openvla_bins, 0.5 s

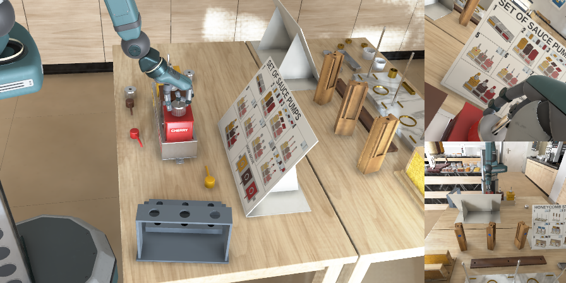R -101 -111 1302, -6 72 70, 100 7 2, 19, tips 1 22 125, 28 69 126, 7 45 69. Base. Camera 1723, 7 -77 -64

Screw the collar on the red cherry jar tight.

128 128 128 128 128 128 23 134 119 129 121 137 130 128 128 128 128 128 128
